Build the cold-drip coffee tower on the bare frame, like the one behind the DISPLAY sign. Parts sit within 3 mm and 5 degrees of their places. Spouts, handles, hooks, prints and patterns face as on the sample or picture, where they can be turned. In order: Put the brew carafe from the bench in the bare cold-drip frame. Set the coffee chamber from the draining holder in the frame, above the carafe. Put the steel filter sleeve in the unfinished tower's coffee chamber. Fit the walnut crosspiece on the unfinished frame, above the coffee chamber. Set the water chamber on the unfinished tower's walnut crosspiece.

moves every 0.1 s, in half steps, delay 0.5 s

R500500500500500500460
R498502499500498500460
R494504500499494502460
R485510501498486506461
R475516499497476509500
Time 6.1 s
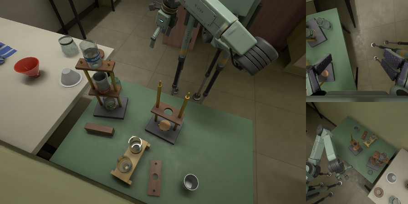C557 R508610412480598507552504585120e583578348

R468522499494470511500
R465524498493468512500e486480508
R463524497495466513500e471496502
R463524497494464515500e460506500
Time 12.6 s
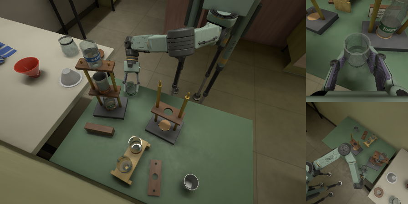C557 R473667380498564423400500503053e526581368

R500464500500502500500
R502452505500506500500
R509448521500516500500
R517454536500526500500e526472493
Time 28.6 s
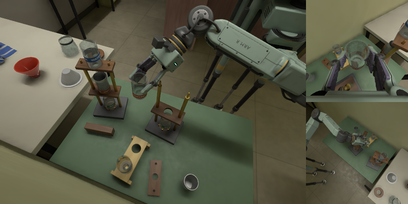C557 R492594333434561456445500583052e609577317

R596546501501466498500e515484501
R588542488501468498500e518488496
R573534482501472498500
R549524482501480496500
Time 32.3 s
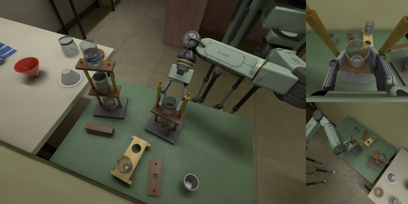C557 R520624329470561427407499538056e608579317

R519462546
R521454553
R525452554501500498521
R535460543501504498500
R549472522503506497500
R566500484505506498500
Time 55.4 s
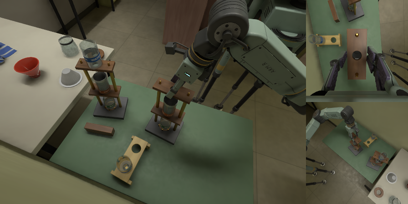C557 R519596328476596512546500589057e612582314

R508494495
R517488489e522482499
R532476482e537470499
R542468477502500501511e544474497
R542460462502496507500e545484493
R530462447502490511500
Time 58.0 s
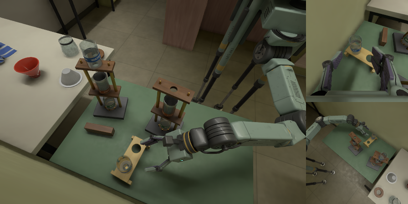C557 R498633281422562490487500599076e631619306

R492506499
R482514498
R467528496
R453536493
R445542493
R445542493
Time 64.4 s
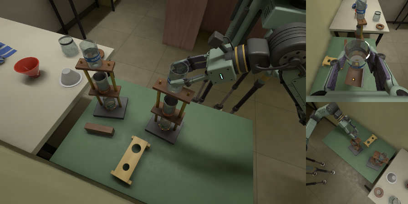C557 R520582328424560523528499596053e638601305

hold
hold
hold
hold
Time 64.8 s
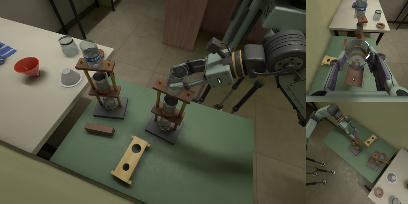C557 R520585328424560523528499596053e639603305

hold
hold
hold
R510494497
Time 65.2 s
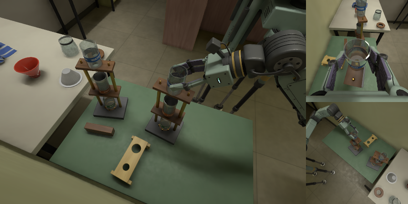C557 R520585328424560523528499596063e639603305

R519484494
R534472489
R546462485
R555456484
R560454482
R563462480
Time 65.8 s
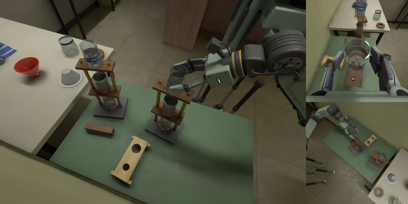C557 R521584328424560523528499596069e639603305

R568472478
R572484478
R572494479
R553500483
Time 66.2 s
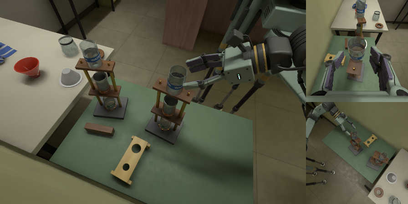C557 R530577325423560523528499596069e645600306

R534502489e516514502
R515500495
hold
hold
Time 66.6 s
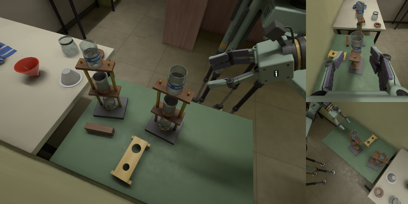C557 R544571321423560523528500596069e654599307

hold
hold
hold
hold
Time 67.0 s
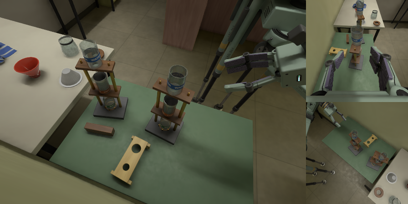C557 R553571318423560523528499596069e659602307

hold
hold
hold
hold
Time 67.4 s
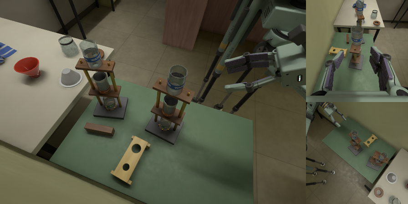C557 R553571318424560523528499596069e659602307

hold
hold
hold
hold
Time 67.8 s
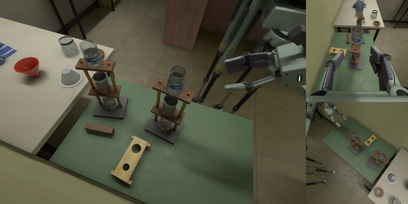C557 R553571318424560523528499596069e659602307

done
